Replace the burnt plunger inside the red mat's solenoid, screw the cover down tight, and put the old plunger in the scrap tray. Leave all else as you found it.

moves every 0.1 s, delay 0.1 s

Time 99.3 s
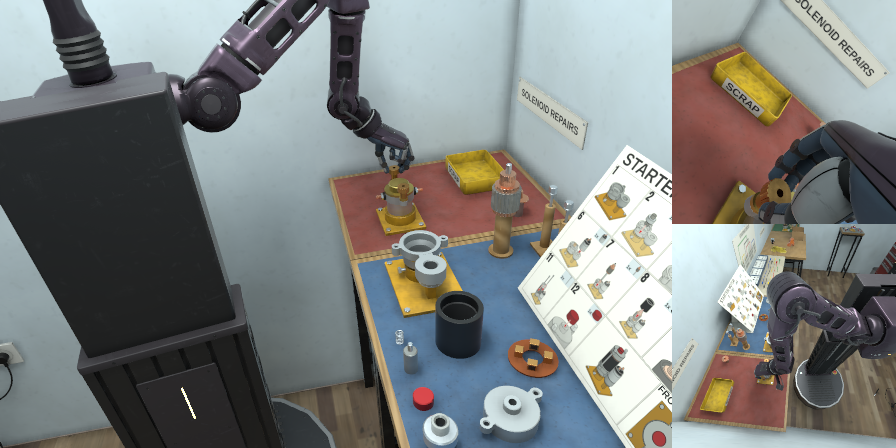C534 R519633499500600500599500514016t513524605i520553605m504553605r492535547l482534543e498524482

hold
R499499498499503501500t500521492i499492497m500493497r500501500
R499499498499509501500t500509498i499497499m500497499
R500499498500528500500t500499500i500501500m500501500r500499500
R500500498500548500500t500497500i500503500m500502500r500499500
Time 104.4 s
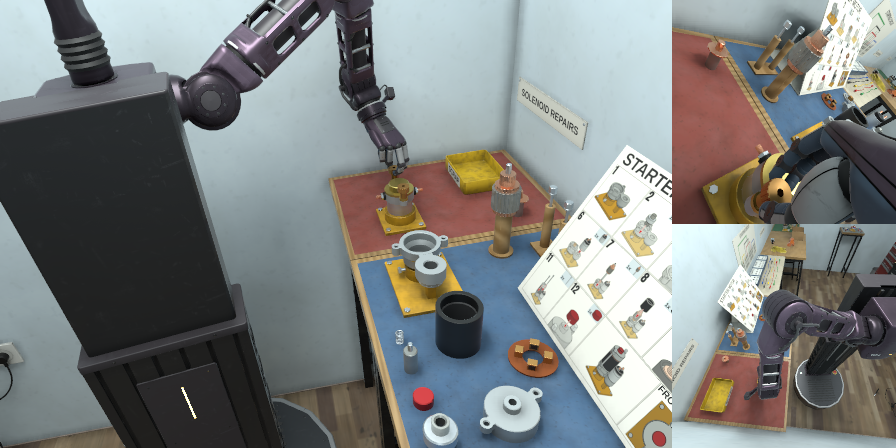C534 R519633499500600500563500422017t513524604i520553605m504554605r491535548l482535543e497528489

R499499498499436500500e507491478
R499499498500437501500
R498500498501456501500
hold
R499500499500495500500t499524491m501492497r500501499
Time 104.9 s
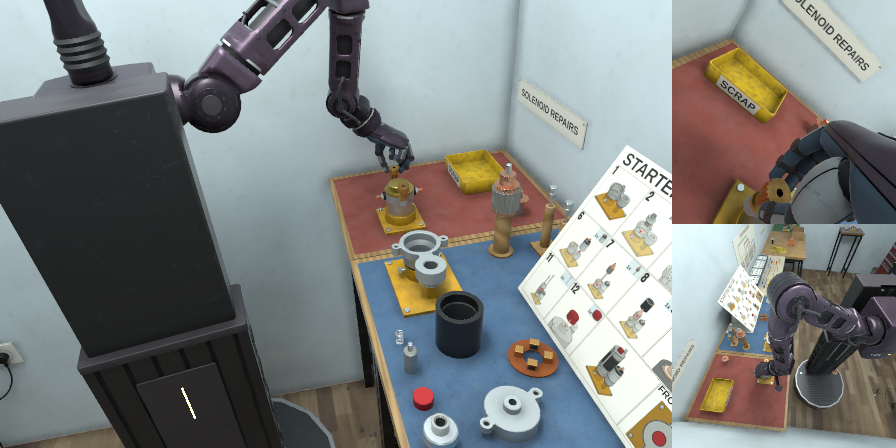C534 R519633498500600500599500511016t514524604i520553605m504553605r491535547l482535543e498524480

hold
hold
R499499498500503500500t500513496i499495499m500495498
R500499498500509500500t501501500i500499500m499499500
R500500499500529500500t501498500i500502500m499501500
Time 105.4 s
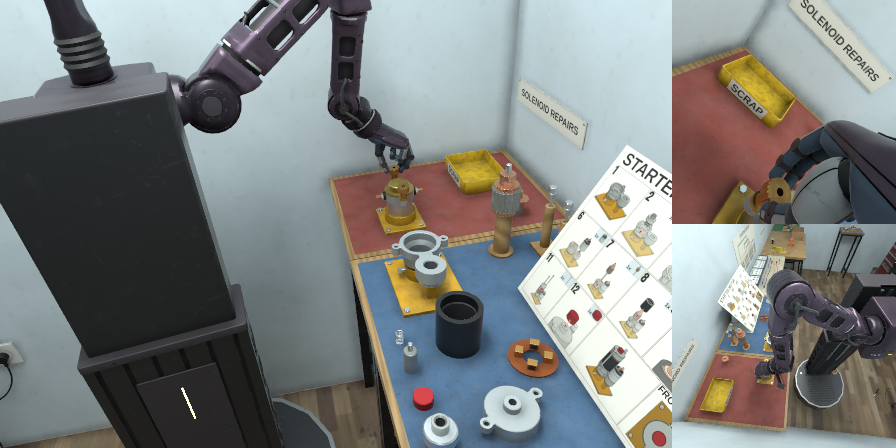C534 R519633498500600500599500515017t513524604i520554605m505554605r492536547l482535543e498524479

R500500499500550500500t500497500i500504500m500503500
R499500499500563500500i500503500
R498500500500567500500i500501500m500502500
R498500500500567501500
R497500499501567501500
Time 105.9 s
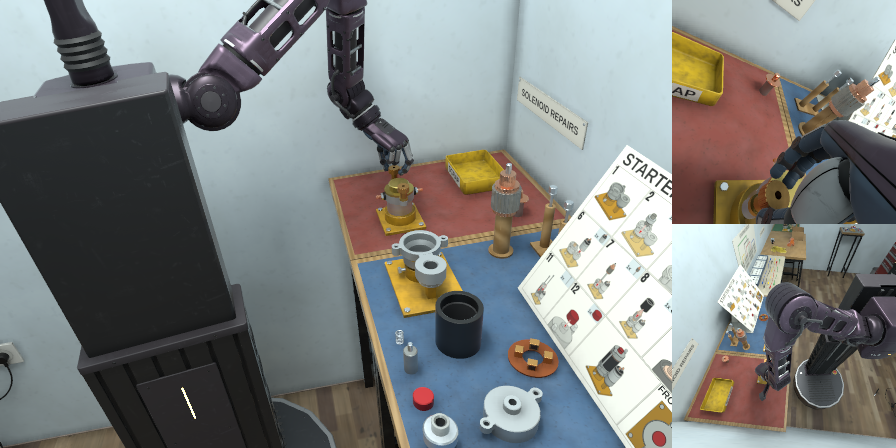C534 R519632498501600500581499441025t513519605i520557605m505557605r492536547l482535543e496527487

R497500499501566501500
R497500499500566501500
R498500499500566501500r500500501l500500501
R498500500500565500500
R498499500500564500500i500501500r500500502l500498502
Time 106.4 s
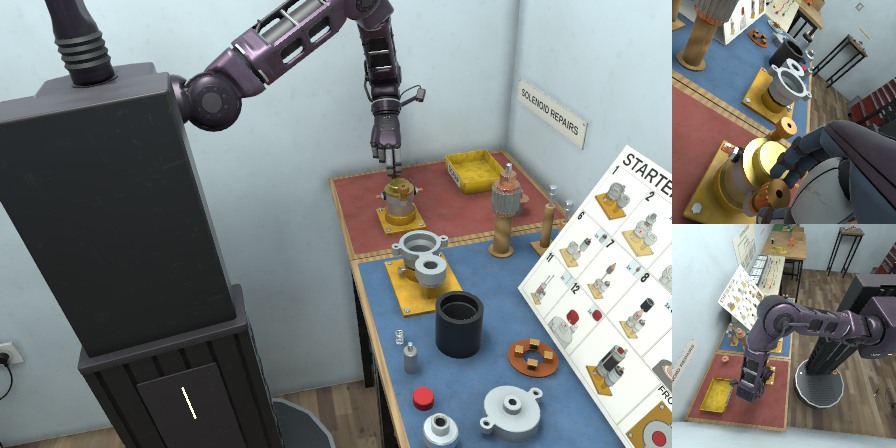C534 R519633498500600500480500402025t513520605i520557605m504557605r492536547l482535543e504537485

R498499500500565500500r500500503l501498502
R498499500501565500500m501501500r500498505l500500502
R498500500501565500500l500500503
R498500500501565500500r500500502
R499499500500565501500r500500502l500500502e501489482
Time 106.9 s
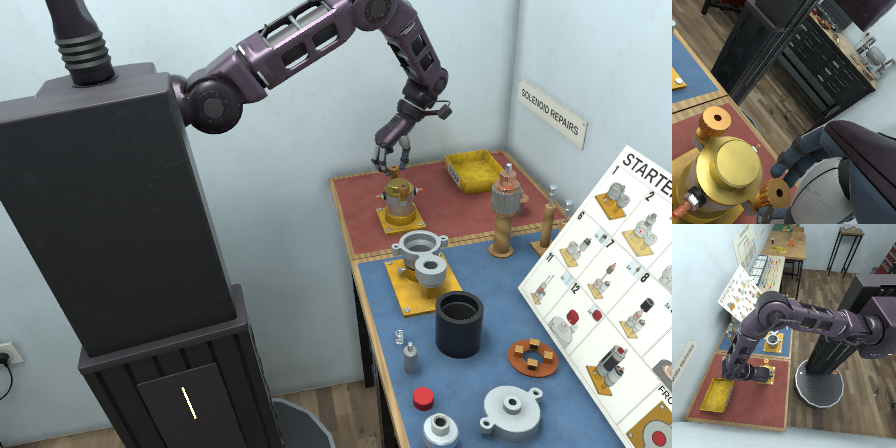C534 R519633498500600500403501474025t513520605i520558605m505558605r492534552l482534546e508539477

R499499500500565501500
R499499501501566500500r500500502l500500501
R499499501501565499500
R499499500500561500500r500500501l501499502
R499499499500540500500
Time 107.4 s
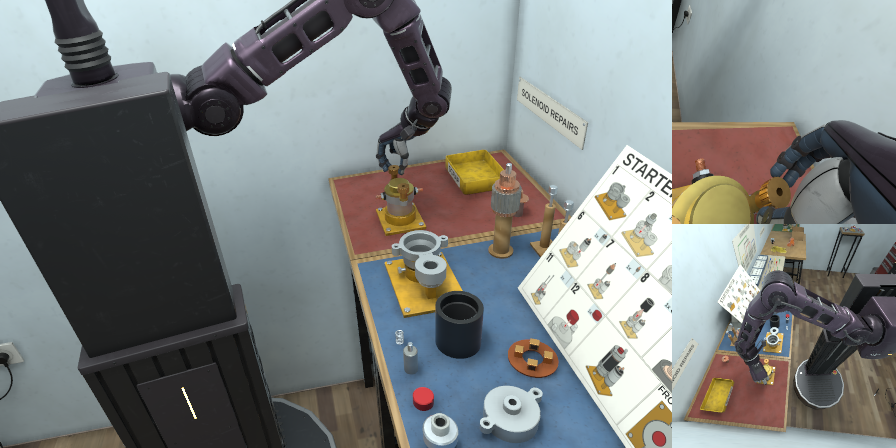C534 R519633498501600500435500576025t513520605i520558605m505558605r492534555l481534548e508531465

R499500500500517500500
hold
hold
hold
R498499500
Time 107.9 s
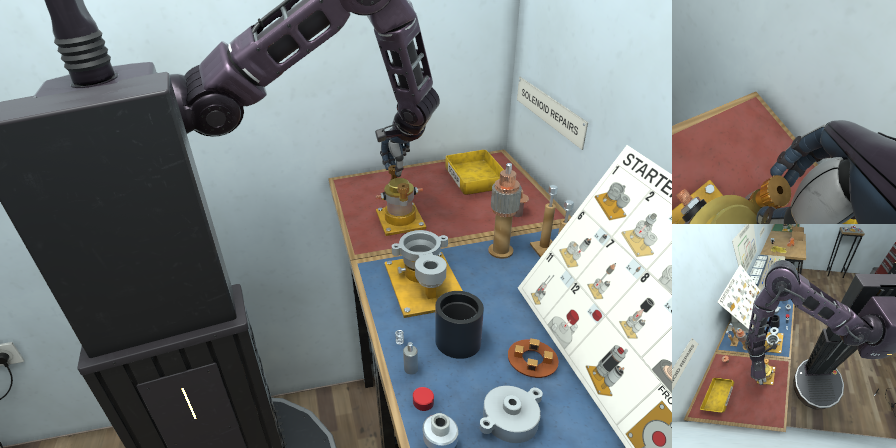C534 R519633498500600500465500594025t513520605i520558605m505559605r492534555l482533550e507529458

hold
R498499500
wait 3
Rt500505500i500495500m500495500
R499499500500499500500
R499499500500497500500t499505500i500495500m500498500
R499499500500492500500t500503499i499498499m500498499
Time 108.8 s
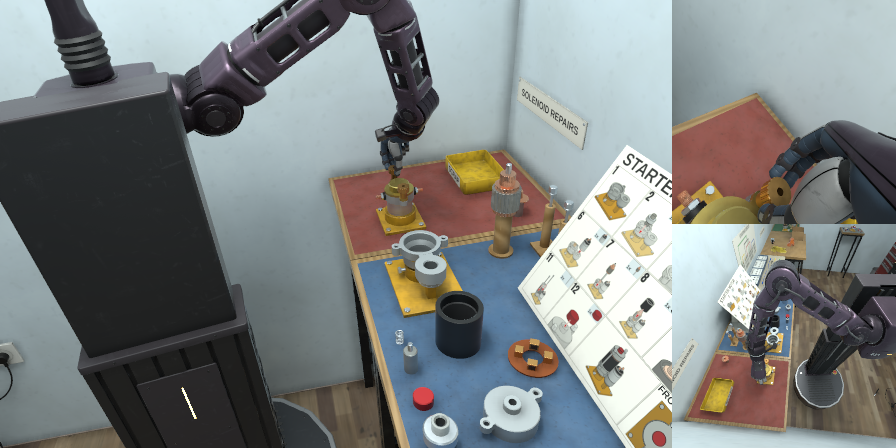C534 R519632498500600500465500594020t513523605i521555606m505557606r492534555l482533550e507529458

R499500501500473500500t501512496i498494498m500493497r500500499l500500499
R498500501500451500500t502520493i498490497m499489496r500500497l500500498
R498500501500438500500t500517494i499492497m499492497
R498499501500435500500t499518494i499491497m500492497l501500498
R498499500500434500500t499520492i499491497r500500498l501501498
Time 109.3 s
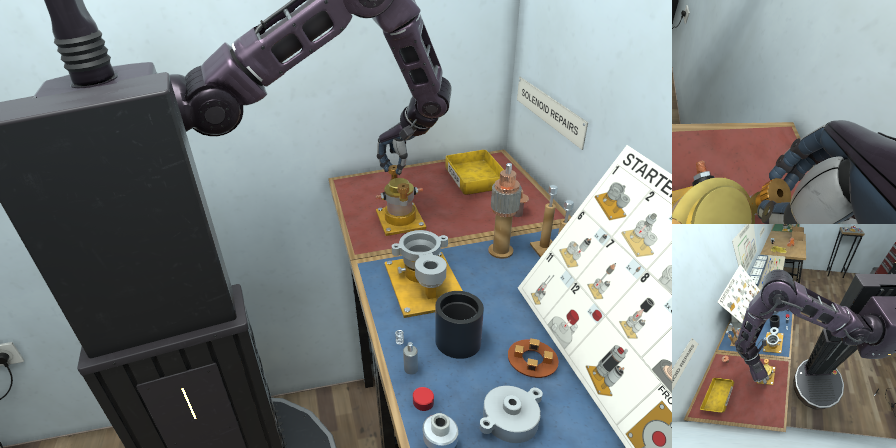C534 R519632498500600501420500560017t515524604i520553605m505554605r492534553l482533548e508533468

R498499500500434499500t499523491i499490497m500491496r500500498
R498499500500434499500r500500498l500500498
R497499501500435500500i498491497r500500498l500500498
R497499501500435500500i498492497r500500498e493503521
R497499500500435500500
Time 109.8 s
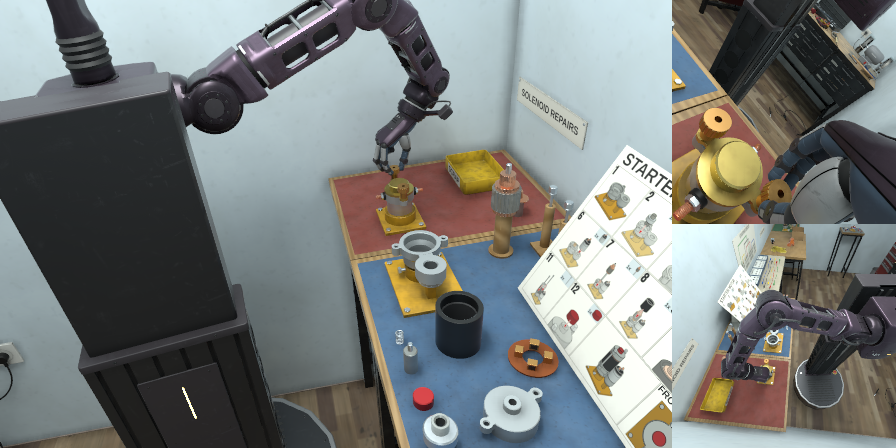C534 R519632498500600500411500454016t514524604i520552605m505554605r492534550l482534545e508540478

R497499500500434500500r500501498l500501498
R497499500500433500500
R497499499500434500500
R497499499500434500500
R497499499500434500500t498522492r499501499
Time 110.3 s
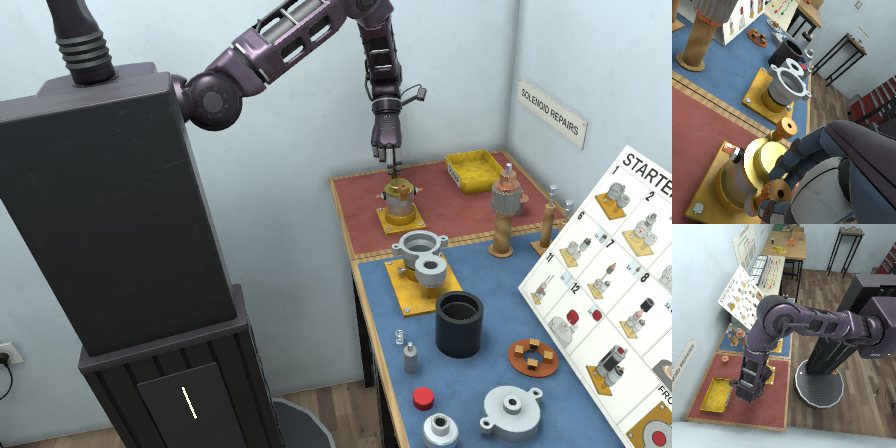C534 R519632498500600500501500400016t514525604i520552604m505554604r492535548l482535543e502535486

R497499499499433500500
R498499498499433500500
R498499498499434501500
R498499497500435501500
R498499497500439501500t499523491i499493498
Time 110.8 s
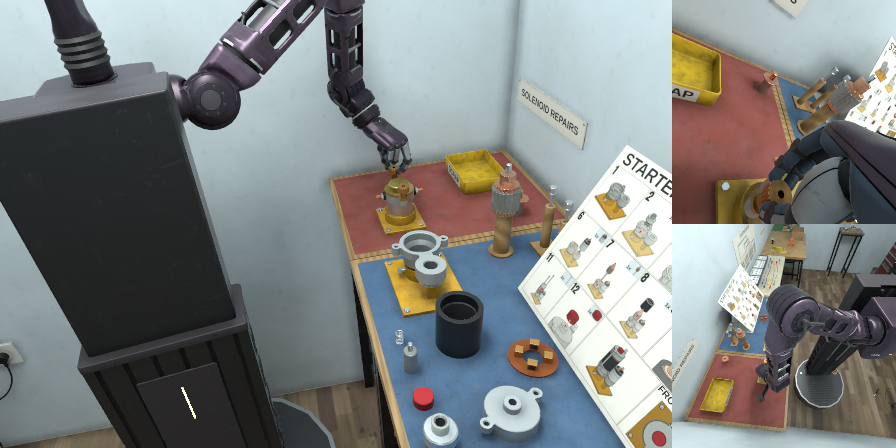C534 R519632499501600499591499458016t513524604i520552604m505554605r491536547l482535543e494525488

R497500497500459501500
R498500497500481500500
hold
hold
R499499497500503500500t499518494i498493498m500492497
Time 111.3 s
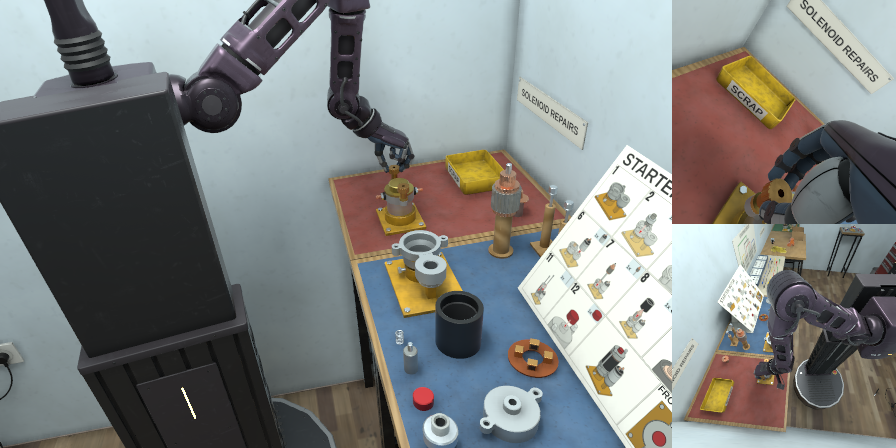C534 R519632499500600500599500516016t513525604i521552605m505555605r491536547l482535543e498524480

R499499497500508501500t499507498i499497499m500497499
R500499497500527501500t500499500i500501500m500501500
R500499497500548500500t500497500i500503500m500503500
R499500498500561500500i500503500m500503500
R498500500500563500500m500501500
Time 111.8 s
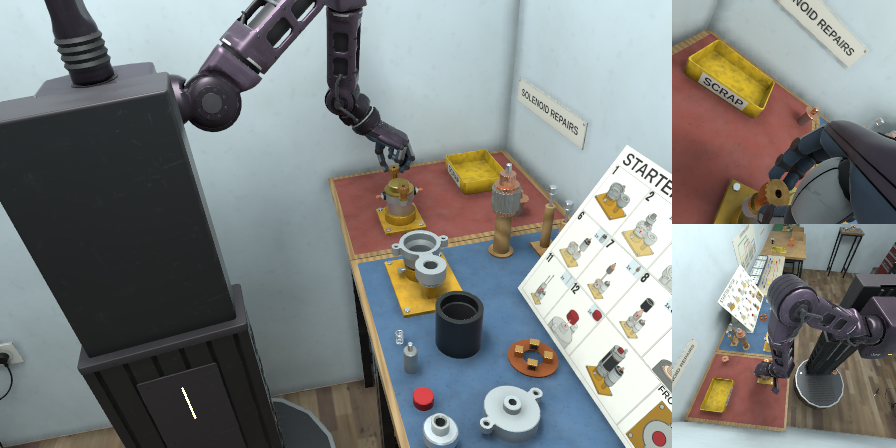C534 R519632498501600500598500483022t513521605i520554605m505556605r491536547l482535543e495524485

R498500500500564501500
R497500499500566501500
R497500499501566501500
R497500499501566501500
R498500499501565501500t501501499
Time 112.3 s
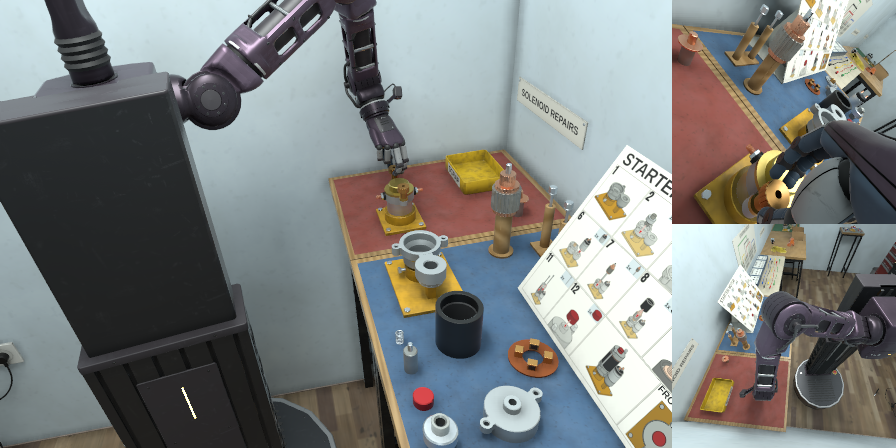C534 R519632498501600500529499404024t513520604i520556605m505557605r491536547l482535543e499531488

R498500499500565501500
R498500500500565500500
R498500500500565500500
R498499500500565500500
R498499500501564500500
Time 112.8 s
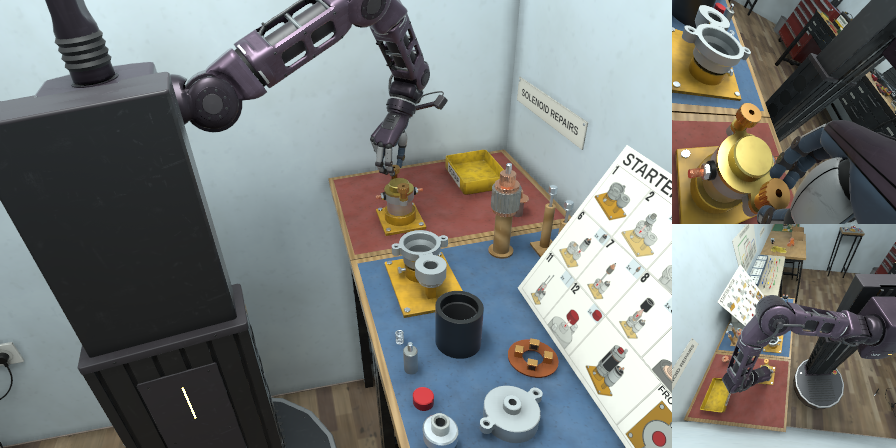C534 R519632498500600500427500432023t513521604i520556605m505557605r491536547l482535543e506539482

R498499500501564500500t500501501
R498499500501565500500e501489482
R499499500500565500500
R499499501500565500500
R499499501501565500500
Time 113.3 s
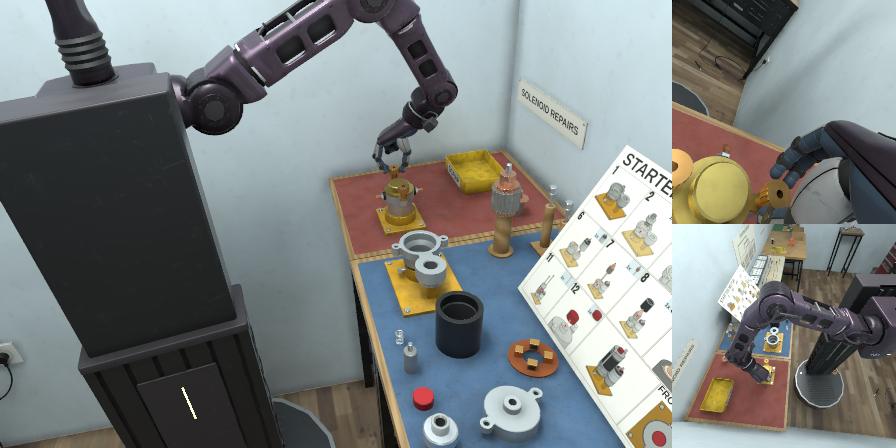C534 R518632498500600500407500536023t513521605i520556605m505557605r491536547l482535543e508535473

R499499500501564500500t500499500i500501500r500499501l500500501
R499499499500544500500
R499500499500520500500r500500501
Rr500500502l500500501
R499500502500500500500
